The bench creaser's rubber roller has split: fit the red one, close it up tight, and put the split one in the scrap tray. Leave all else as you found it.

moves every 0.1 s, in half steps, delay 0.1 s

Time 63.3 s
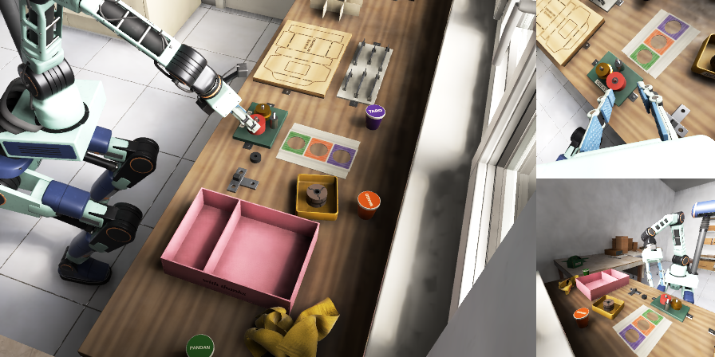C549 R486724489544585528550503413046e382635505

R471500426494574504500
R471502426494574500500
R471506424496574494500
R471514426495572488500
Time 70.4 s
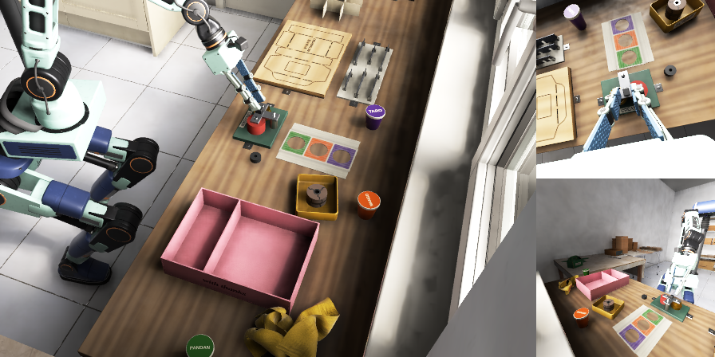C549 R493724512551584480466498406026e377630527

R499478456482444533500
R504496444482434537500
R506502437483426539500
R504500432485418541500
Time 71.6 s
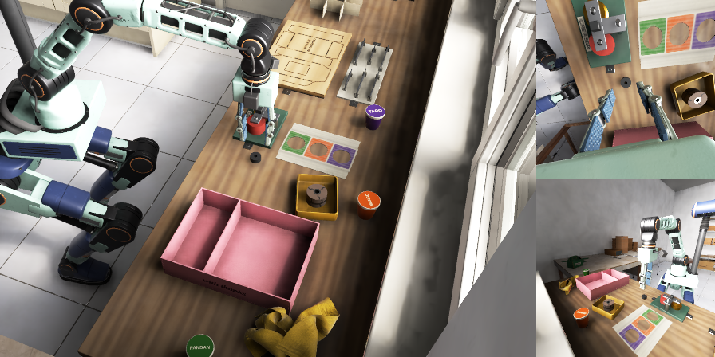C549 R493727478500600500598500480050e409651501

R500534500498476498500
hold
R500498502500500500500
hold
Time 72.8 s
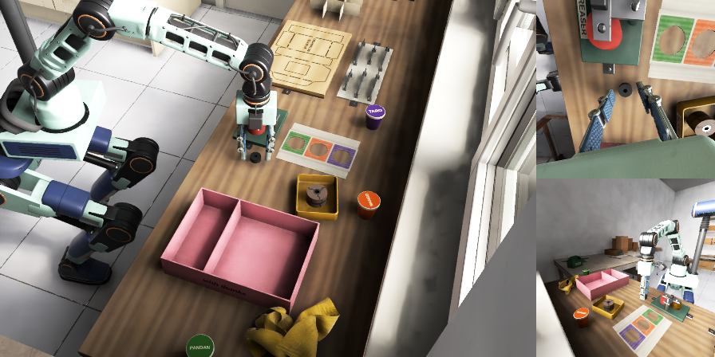C549 R493741478500600500600500496050e410653499

R500510500
hold
hold
R500500500500500500468
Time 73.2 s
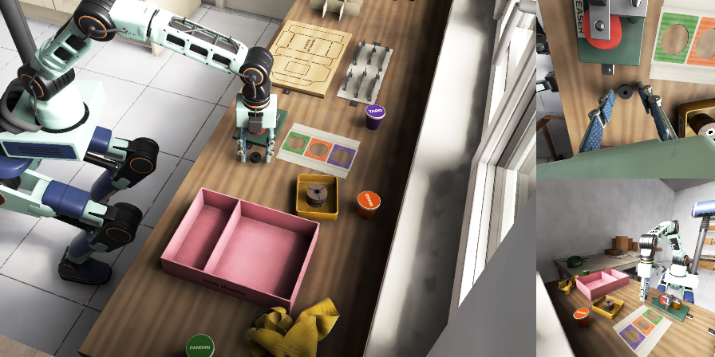C549 R493743478500600500600500496050e410653499

hold
hold
hold
hold
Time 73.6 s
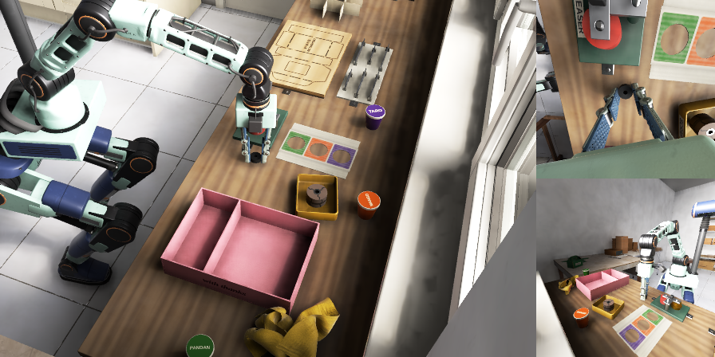C549 R493743478500600500600500496028e410653499

hold
hold
hold
R500488500
R500470500500496500500
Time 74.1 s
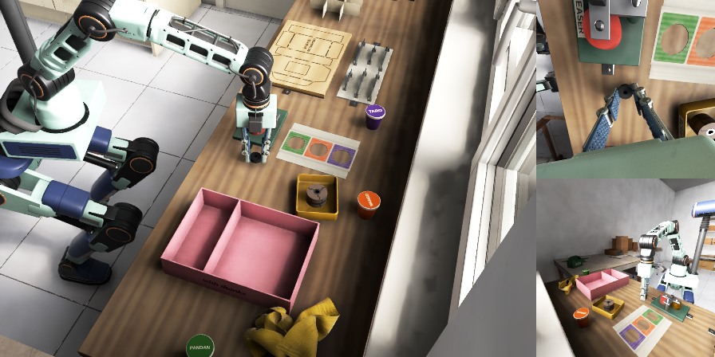C549 R493743478500600500600500496028e410653499

R500440502500466498500
R500418504500434500500
R507412518500414500500
R519426539500404500500
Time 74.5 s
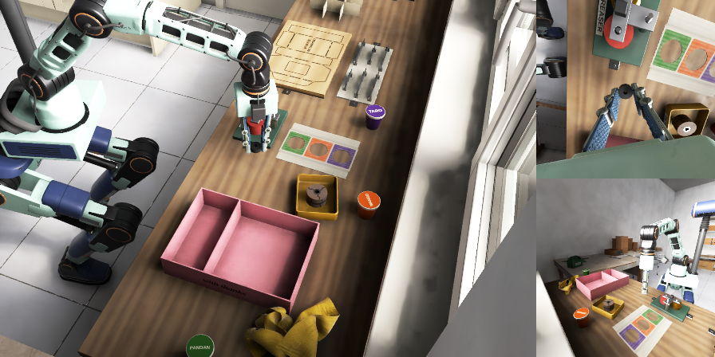C549 R493731478500600500598500521028e408651499

R531456570500402500500
R540486596500402500500
R545502607500402500500
R543506599500410500500
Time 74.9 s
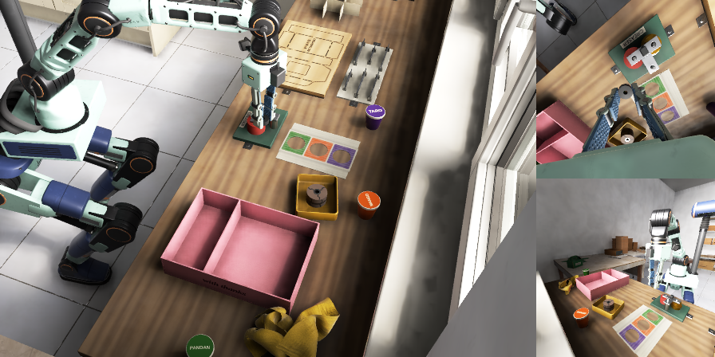C549 R499720492500600500558500581028e412653501

R528520564502430500500
R514530529502450500500e511516489
R502522506502474500500e501508482
Re497502490
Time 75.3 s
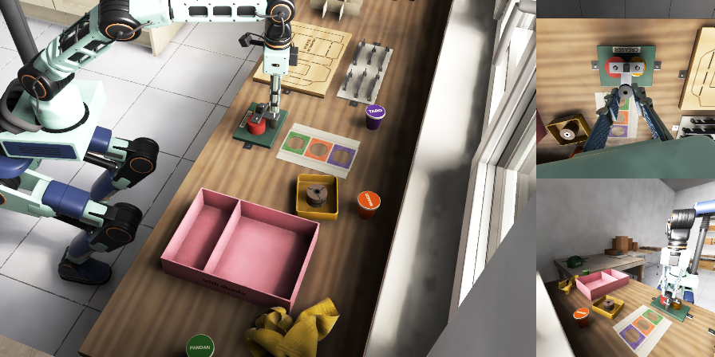C549 R506724507500600500507500600028e419659504

hold
hold
hold
R502504500
R502508500
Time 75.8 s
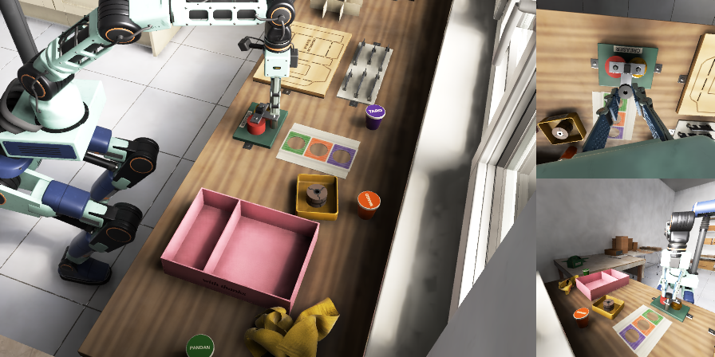C549 R506725507500600500503500600028e418659503

R502510500
R500508500
R500508500
R500508500
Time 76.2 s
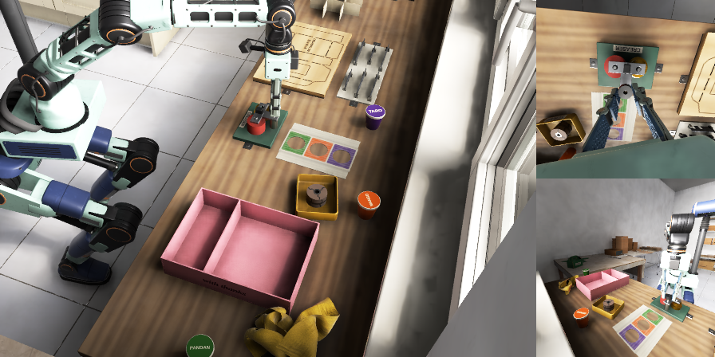C549 R506727507500600500504500600028e419659503

hold
hold
hold
R500502500
R500506500
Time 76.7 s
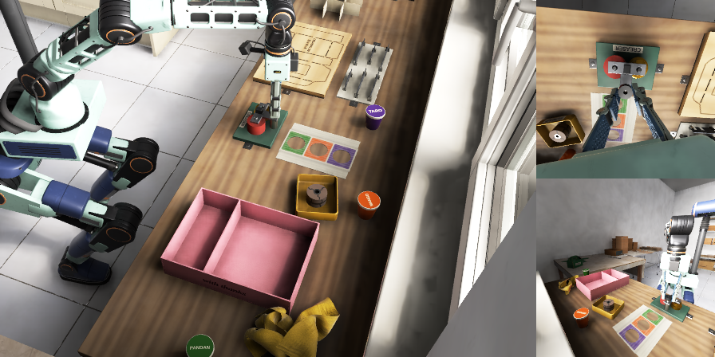C549 R506728507500600500504500600028e419659503

R500508500
R500508500500508500500
R500504500498546498500
R500504500498586500500
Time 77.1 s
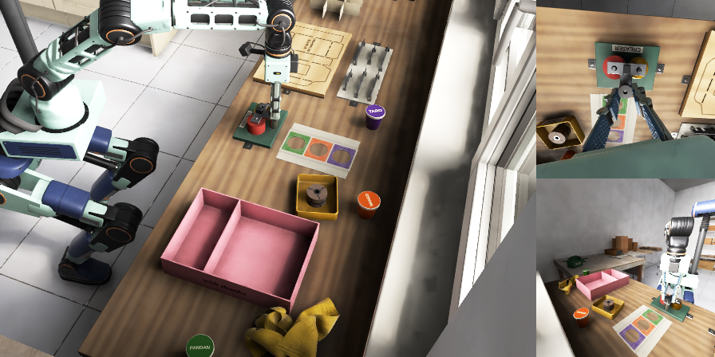C549 R506729507500600500506500600027e419659503

R500504500500604500500
R500504500500608500500
R500504500498608500500
R500504502498610500500
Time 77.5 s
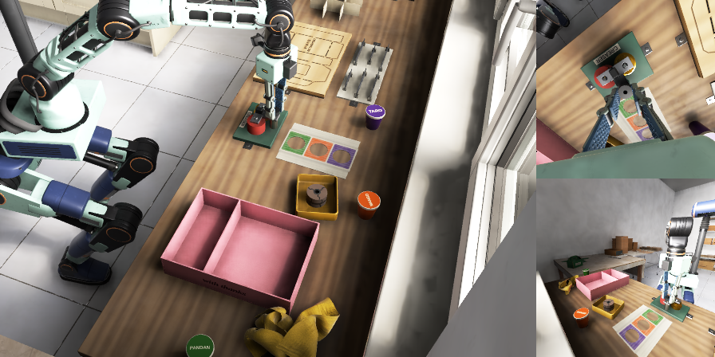C549 R506729507500600500570500572027e418657506

R502504502500608502500
R502504502500608502500
R502504502498608500500
R502504502498610502500
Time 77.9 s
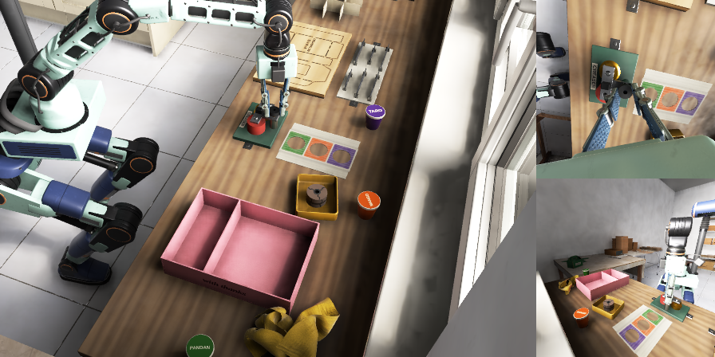C549 R506729507501600500600499498027e418656510

R504504502500610502500
R504504502500610500500
R504504502500610500500
R506504502500610500500
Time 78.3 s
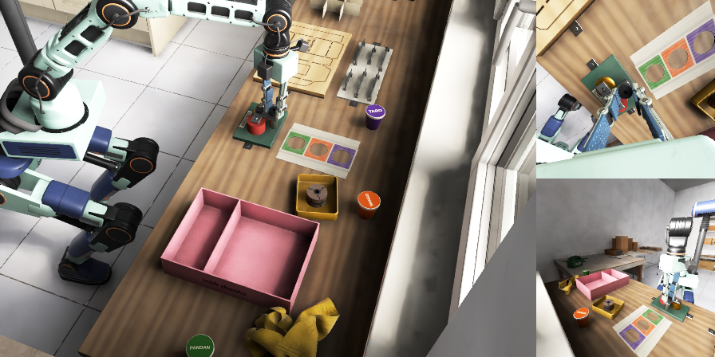C549 R505729507500600500567500426027e418655514

R506504500500610500500
R506504500500608500500
R506504500500610500500
R506504498500610500500
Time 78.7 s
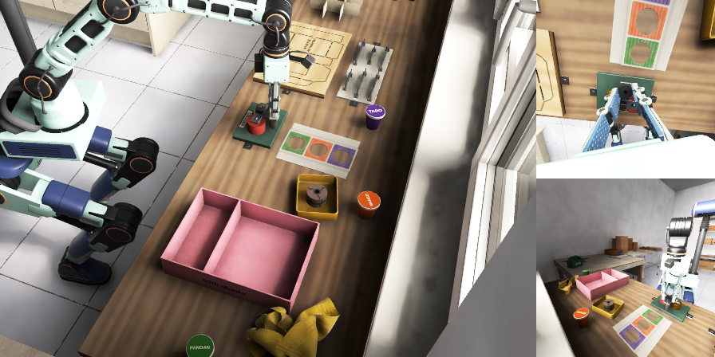C549 R505729507500600500492500400027e418655518

R506504498500608500500
R506504498500610500500
R506504498498610500500
R504504496498612500500
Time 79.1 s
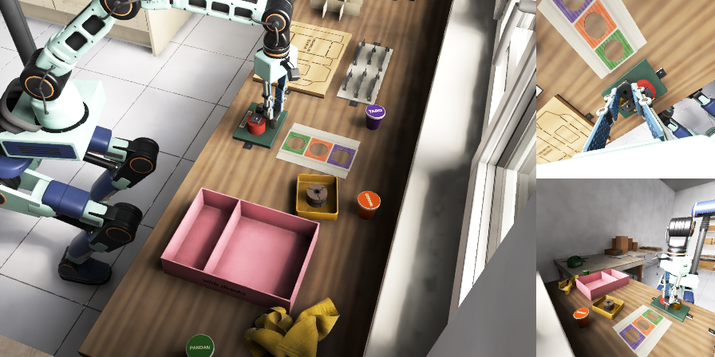C549 R505729507500600500422500438027e419655522

R504504496500610500500
R504504496498610500500
R502504496498608502500
R502504496498610502500
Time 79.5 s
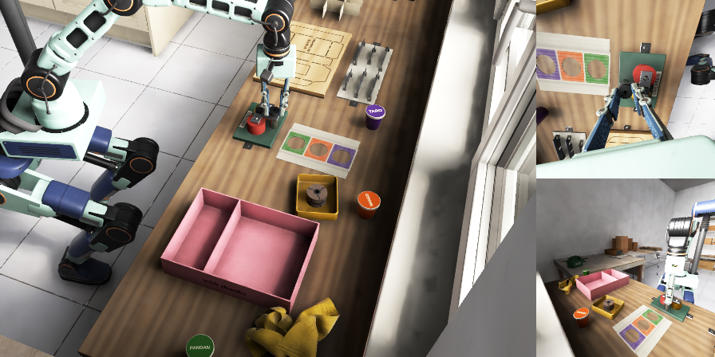C549 R506729507500600500401500515027e420655526

R500504496498608502500
R500504496500610502500
R500504496500610502500
R500506496500604502500
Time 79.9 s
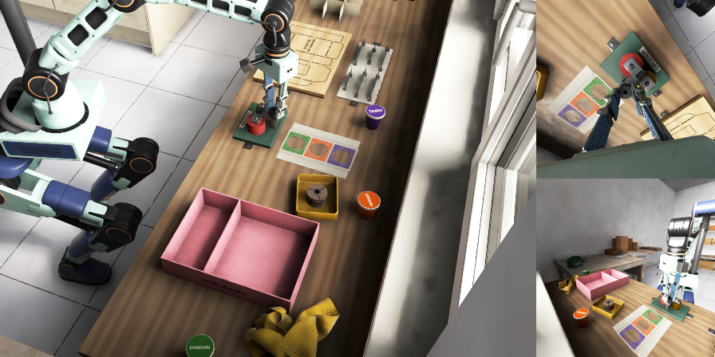C549 R506729507501600500444500583027e420656529

R498504496500578502500
R498504498500550502500
R498504498500536502500
R498504498500534502500
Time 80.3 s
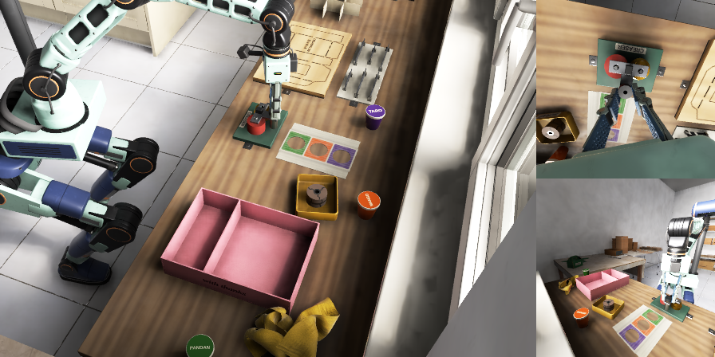C549 R506729507501600500499500600027e421657532

R498506498500534502500
R498508498500534502500e516524535
R498506498500526502500e521534551
R498506500500512502500
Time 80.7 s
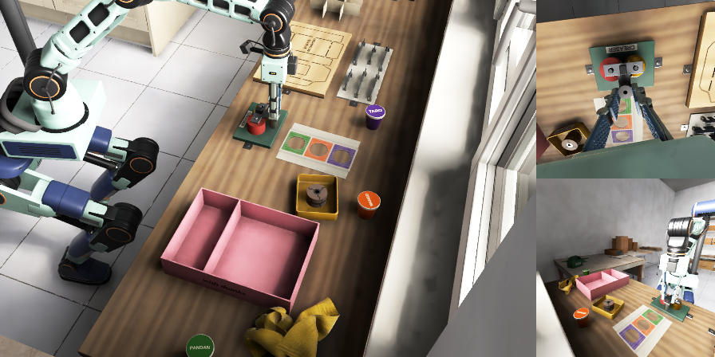C549 R506729507501600500524500597027e422659536

R498504500500504502500
hold
hold
R498506500500500502512
